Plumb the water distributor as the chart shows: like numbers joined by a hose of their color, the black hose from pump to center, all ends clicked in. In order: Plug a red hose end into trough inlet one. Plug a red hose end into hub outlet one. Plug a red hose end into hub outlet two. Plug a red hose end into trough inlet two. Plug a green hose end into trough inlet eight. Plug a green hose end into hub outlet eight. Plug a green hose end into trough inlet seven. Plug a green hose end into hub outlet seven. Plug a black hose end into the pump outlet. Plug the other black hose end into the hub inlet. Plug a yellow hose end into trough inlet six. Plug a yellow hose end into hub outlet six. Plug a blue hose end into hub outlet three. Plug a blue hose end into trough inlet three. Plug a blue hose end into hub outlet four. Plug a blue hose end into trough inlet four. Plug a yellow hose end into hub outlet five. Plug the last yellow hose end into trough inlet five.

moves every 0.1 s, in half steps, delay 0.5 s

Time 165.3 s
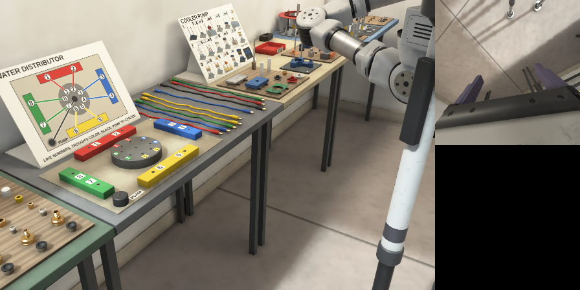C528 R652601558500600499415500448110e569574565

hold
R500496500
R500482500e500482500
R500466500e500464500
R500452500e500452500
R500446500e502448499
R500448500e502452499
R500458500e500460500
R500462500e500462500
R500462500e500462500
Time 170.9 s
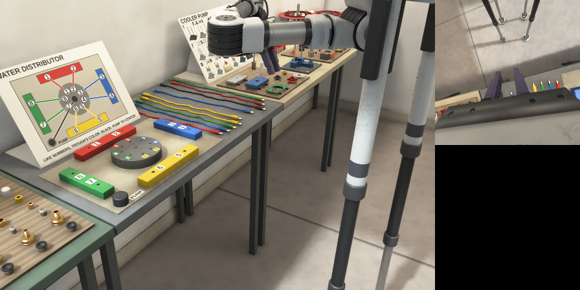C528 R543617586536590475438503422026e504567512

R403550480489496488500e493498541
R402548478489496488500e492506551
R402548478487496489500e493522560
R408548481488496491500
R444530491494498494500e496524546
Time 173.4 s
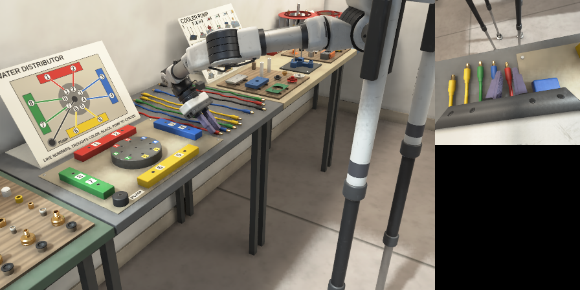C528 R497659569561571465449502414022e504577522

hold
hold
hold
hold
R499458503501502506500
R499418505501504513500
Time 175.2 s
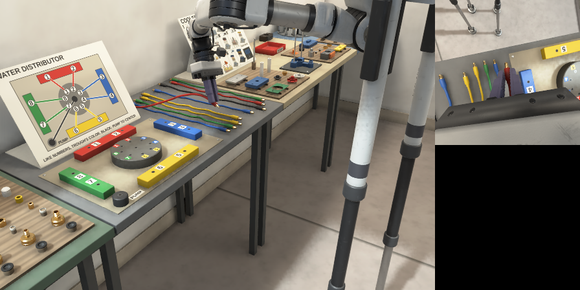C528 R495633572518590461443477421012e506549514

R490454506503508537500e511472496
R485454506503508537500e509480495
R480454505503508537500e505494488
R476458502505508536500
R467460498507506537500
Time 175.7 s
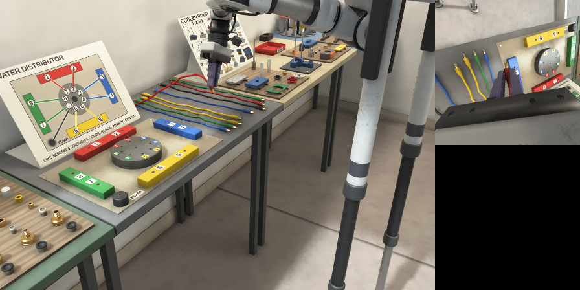C528 R494621574483590461447458426012e509539513

R459464493510504538500e509492476
R444470486514502536500e505514460
R430480478517502534500e508518449
R413494469521498529500e513516442
R403508463523496524500e514522439
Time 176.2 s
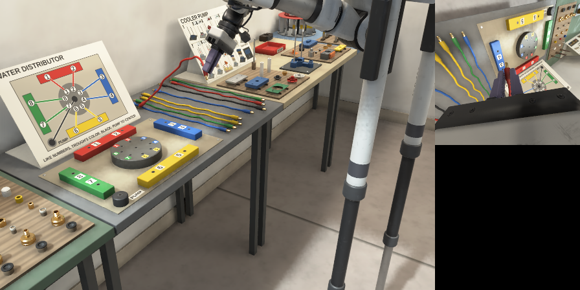C528 R489610575451580466458445428012e511535510

R394516459525496520500e515528438
R393518458526496517500e515536441
R395520457527496515500e513544446
R395520457527496515500e512546452
R396522456527494515500e509550460
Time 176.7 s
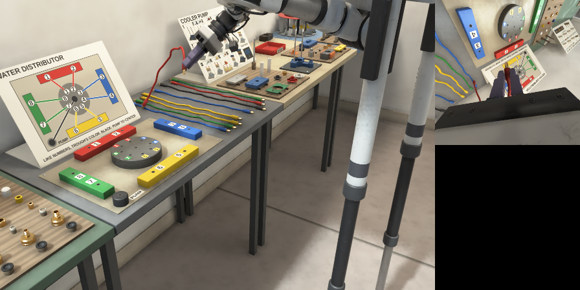C528 R471604570429567476476446419012e513536500

R396526456526494513500e508552466
R399530456526496508500e506554474
R401536453524496505500e504554479
R408546451525496499500e500554488
R412554451524498493500e499552494
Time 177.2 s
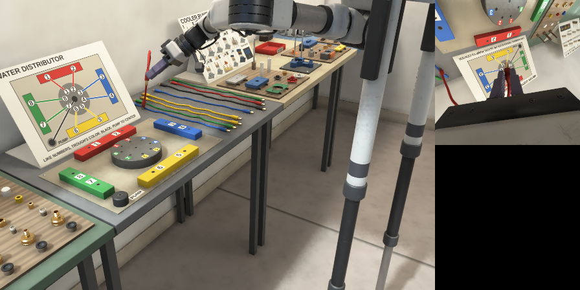C528 R443609559421560488487463408012e516546486

R419564452522498485500
R428572451520500479500
R438576457517500477500e483530523
R450578464514500480500e481530532
R468574481509500488500
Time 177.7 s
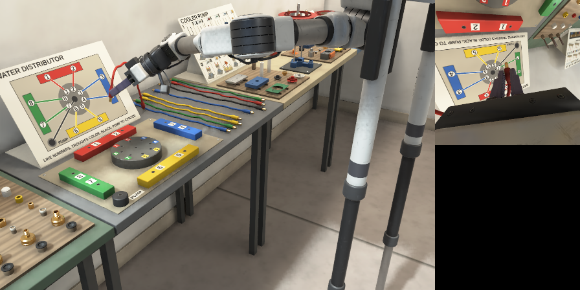C528 R417618547418558496493484401012e517559480

R489568493
R500546500
R499516503
hold
R500500500
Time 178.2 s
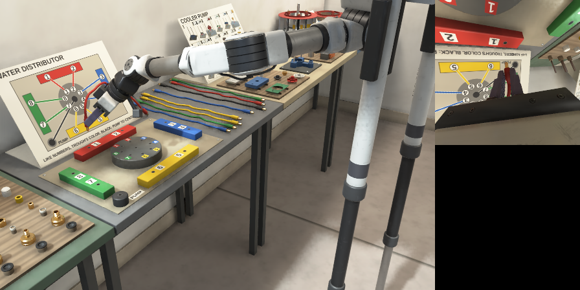C528 R400637535429570506493501400012e515570484

hold
hold
hold
hold
R502510496
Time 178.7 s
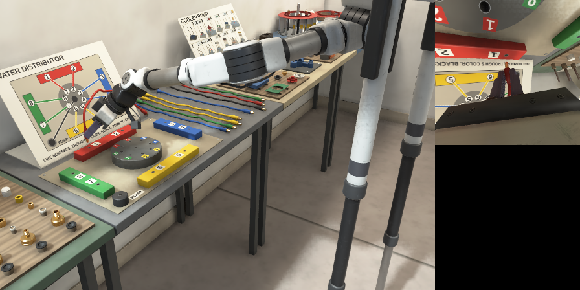C528 R400644535430571506493501400012e514576487

R503520494
R503522494
R502516499
R501512502
hold
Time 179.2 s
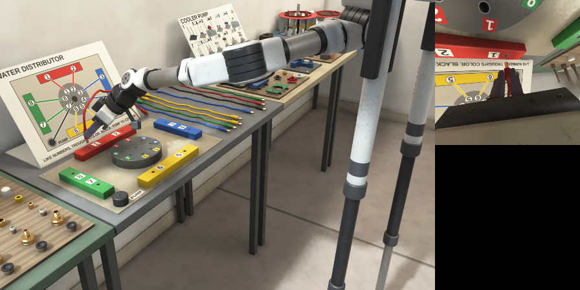C528 R400645535430571506493501400012e514576486

R498504501
R496504500
R497508499
R497514499
Re498500504
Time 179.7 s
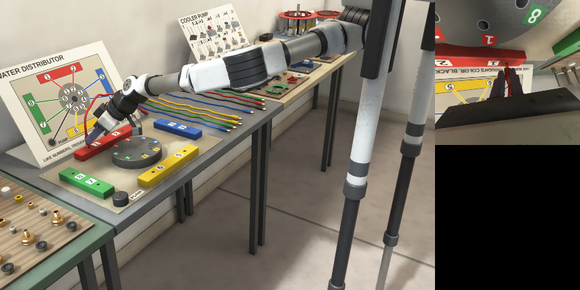C528 R400649534430571506493502400012e514578486

R499508498
hold
hold
hold
R500510500
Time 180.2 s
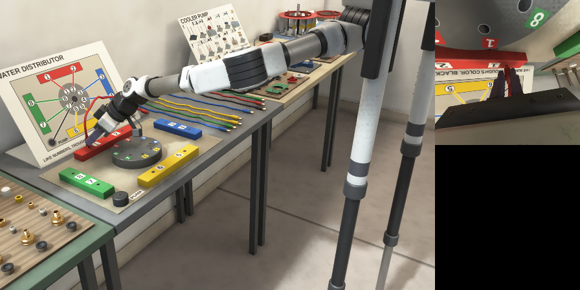C528 R400650534430571506493502400012e514579487

R500514500
R498520501
R498524501
R500524500
R500520500
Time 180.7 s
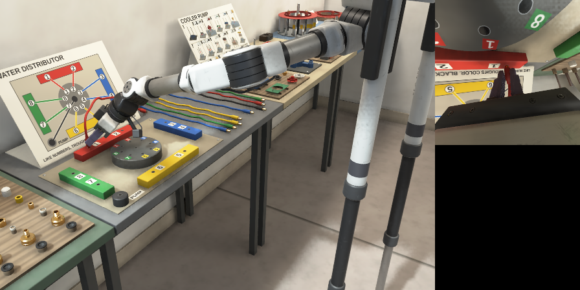C528 R400650534429571506493502400012e514579487

R500514500
R498510501
R498506501
R498502501
hold
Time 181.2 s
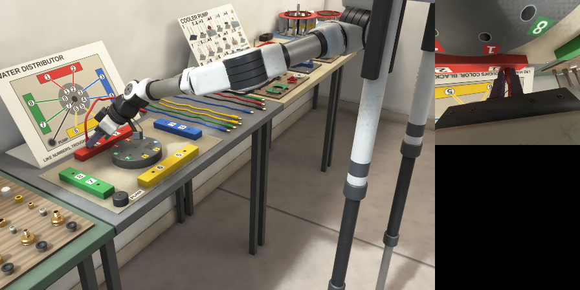C528 R400652534429570506493502400012e514580487

hold
hold
R500502500500500500514
hold
hold
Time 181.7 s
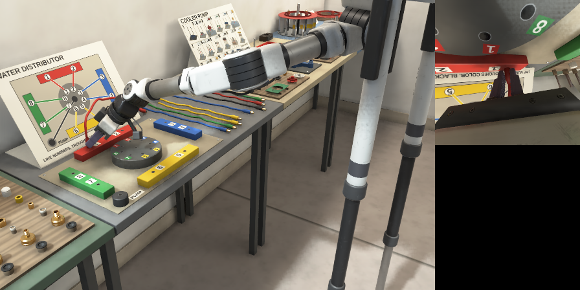C528 R400652534429571506493502400012e514580487

R498500501
hold
hold
hold
hold
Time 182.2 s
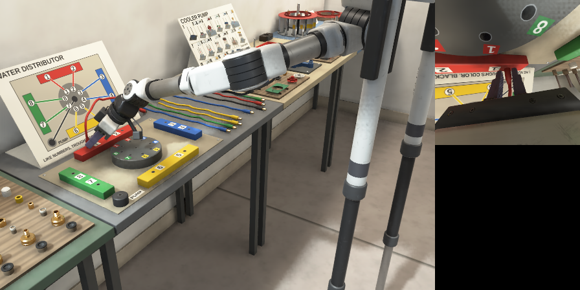C528 R400652534429571506493502400026e514580487

hold
hold
R532470503501498497500
R561444509501496495500e520454454
R568444530503486489500e508452477
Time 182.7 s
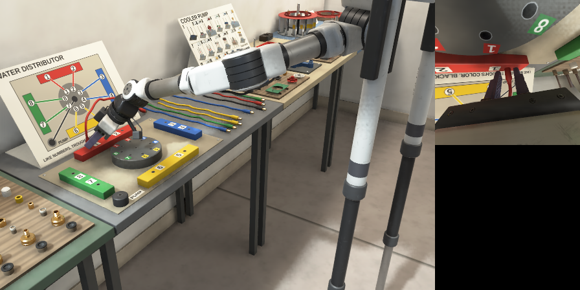C528 R400652534430571506493502400026e514580487

R560466556503478482500e491466512
R551482572505474476500e476478539
R546488573507472475500e470486552
R544486574507472475500e469484559
R544486574505472476500
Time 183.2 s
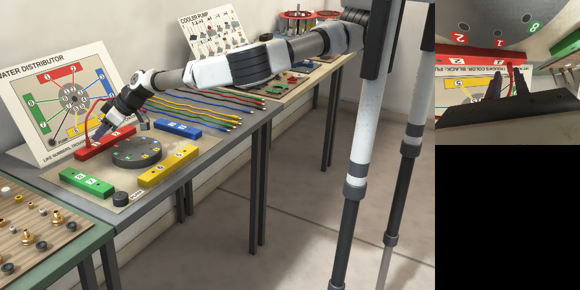C528 R408645536431572505495502400026e516576482

R543488575505472476500
R543490575507472475500
R543492575509472476500e480500562
R540494578512474477500e483498563
R534498580517478481500
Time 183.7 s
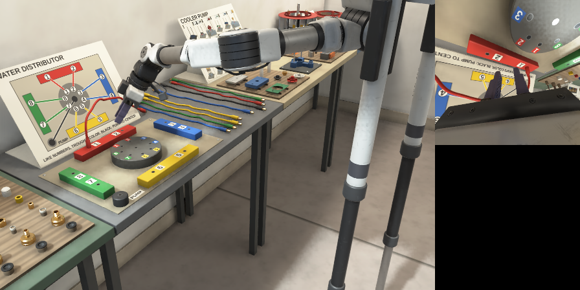C528 R421640554448585495520506402026e511570491

R527504579523480484500
R519512574528484489500
R510514570533486493500
R503520561535490496500
R497522555537494500500e503536494
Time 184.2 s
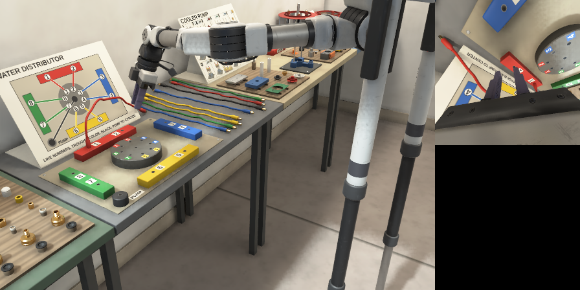C528 R432637574469595492544507410026e505569507

R494524550536496502500
R491522549537496504500
R491520549537496504500
R493520543534496503500
R495512528523498503500
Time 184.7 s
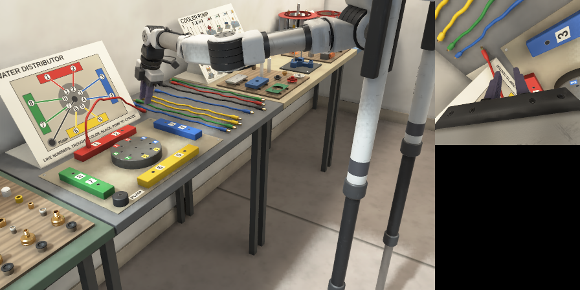C528 R435641592476596515556526422026e505577514

hold
hold
R500500500
hold
hold
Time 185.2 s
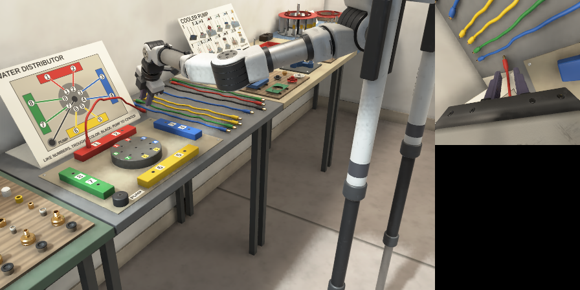C528 R433646604473586543558550436026e507589512

hold
R493520511
R486540524498498501500
R485546527
R489538520e497508534
R490530515498500501500
R490524510
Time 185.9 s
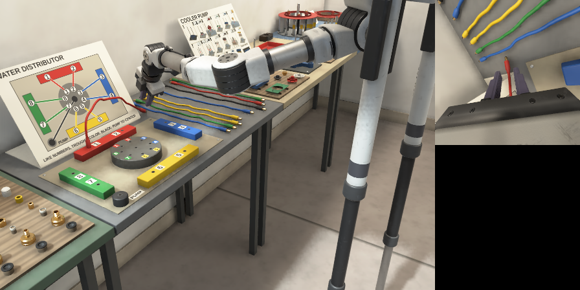C528 R432646605472585544558552437026e508590511

R495516507
hold
hold
hold
R500500500500500500474
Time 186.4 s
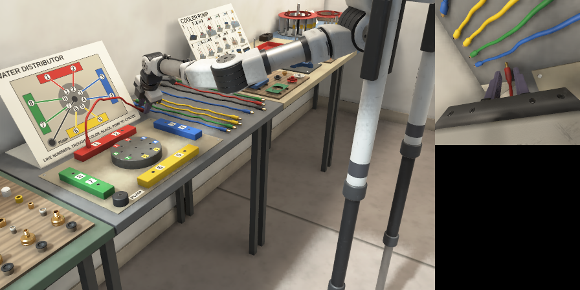C528 R429657611471586543558551437026e507593520

hold
hold
hold
hold
hold
hold
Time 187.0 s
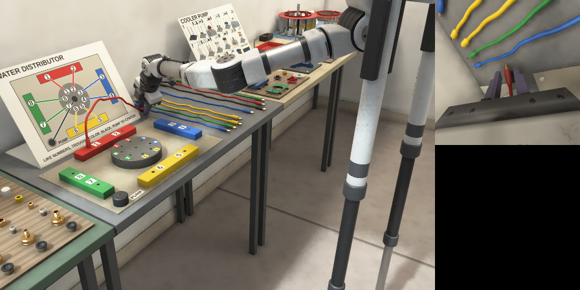C528 R429658611471586543558551437026e507594522

hold
R500462496490504506500
R501426486480508514500
R503428452475508517500e489440460
R504458419472508516500
R505480400472508516500
R507490395474508515500
R507492392477508516500e517470421
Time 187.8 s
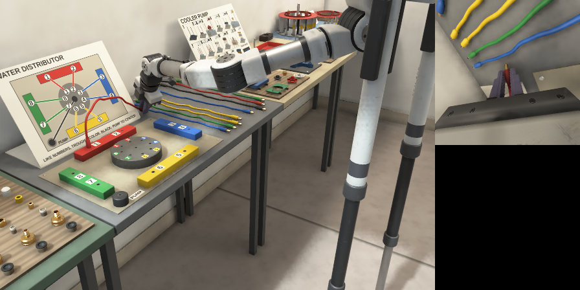C528 R429656611470586541557550435013e507593522

R506492390477508516500
R505492391474508515500
R506492393474508515500
R506490393474508515500e528468436
R507490392474508515500e532468435
